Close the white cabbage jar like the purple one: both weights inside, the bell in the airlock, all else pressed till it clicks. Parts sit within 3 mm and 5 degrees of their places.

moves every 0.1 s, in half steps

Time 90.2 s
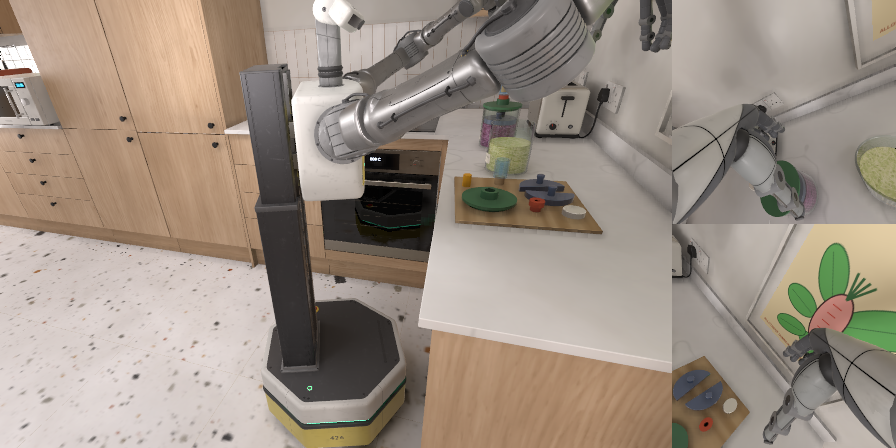C529 R628516428500600500600500503104t509490633i525612635m507613635r489613631e558510368 L639531553500600500400500497104t509510633i525388635m506387635r489387631e569522618

R497498500 L497498500
hold
Rr500489501
Rr499455493
Ri501500500r499437468
Rr500445443
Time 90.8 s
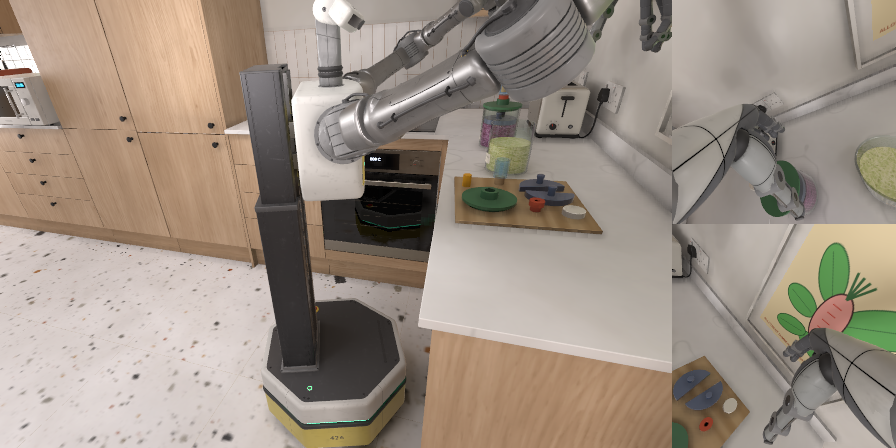C529 R628516428500600500600500503104t509490633i525612635m507613635r488569623e558510368 L639531553500600500400500497104t509510633i525388635m506387635r489387631e569522618

Rr501474449
hold
hold
R497498503t500502501i500499500r500500497 L497498503
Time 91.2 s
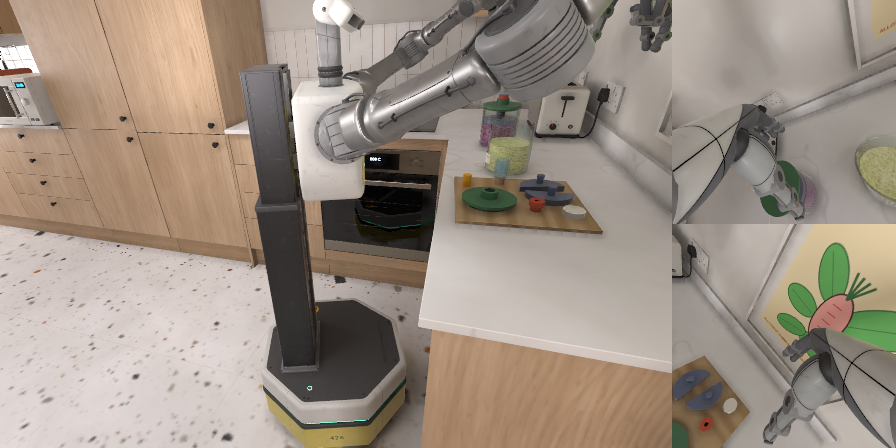C529 R628516428500600500600500503104t509490633i526612635m507613635r489543573e558510368 L639531553500600500400500497104t509510633i525388635m506387635r489387631e569522618

R497492506t501506501i500496501m500496500 L497492503500502500500
R498490513t501509501i500493501m500493500 L497486508500506500500
R501500527501502499500t502510500i500490500m500490500 L494480525500512500500
R502516542t501507500i500489500m500489500 L491480545499516499500
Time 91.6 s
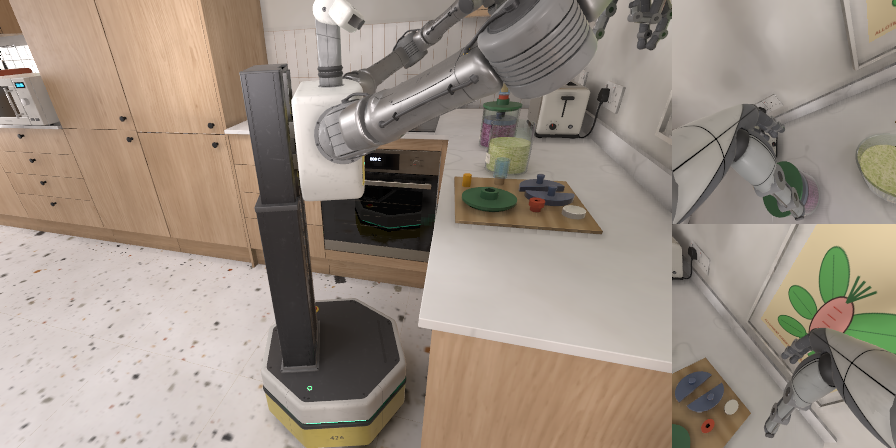C529 R628515430500600501600500502091t510498635i526604636m506606635r489543571e560509369 L639529555500600500400500502104t509510633i525388635m506387635r489387631e567521619

R503538558501504499500i500491499m500489500 L488486565499522499500
R505556565t500502499i500491500m500489500 L486492580500526500500
R504572568501504499500t501506500i500490500m500489500 L487500582500526500500
R503580567503506497500t501509500i500489500m500489500 L487504573500524500500
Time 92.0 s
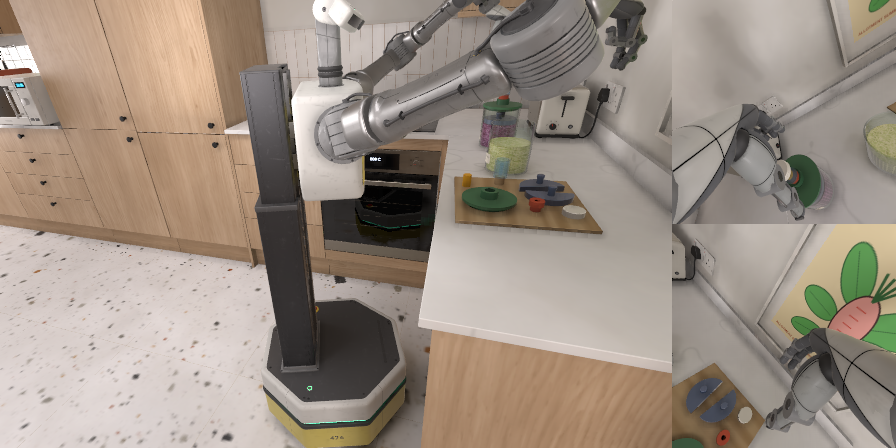C529 R630526443501600501600499500072t511504634i526592636m506592635r489543571e565511373 L637527570500600500402500519104t509510633i525388635m506387635r489387631e558524628

R503588561503506497500t502510500i500489500m500489500 L489510555500520500500
R503588558503504497500t502509500i500489500m500489500 L491514539500514500500
R503590555501504499500t502510500i500489500m500489500 L494514523500510500500
R503592555501506499500t502510500i500495500m500495500 L497512508
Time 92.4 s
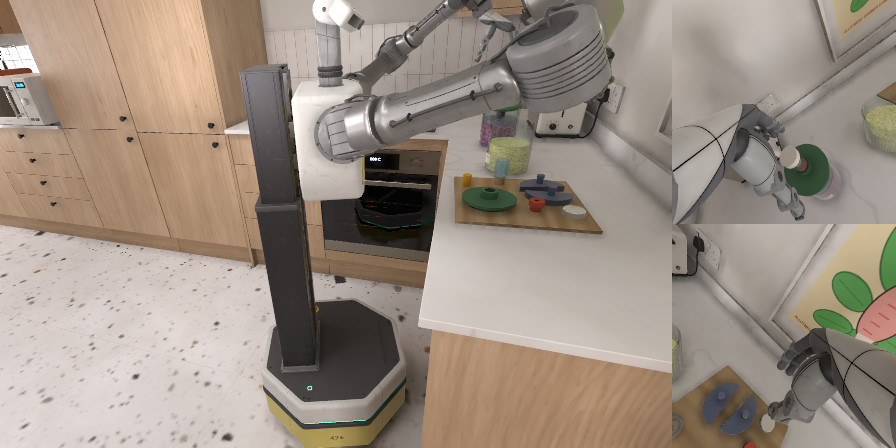C529 R631545456503600502600498496046t513516634i526578636m506578635r489543571e573517377 L636530579500600500405500531104t509510633i525388635m506387635r489387631e552527633

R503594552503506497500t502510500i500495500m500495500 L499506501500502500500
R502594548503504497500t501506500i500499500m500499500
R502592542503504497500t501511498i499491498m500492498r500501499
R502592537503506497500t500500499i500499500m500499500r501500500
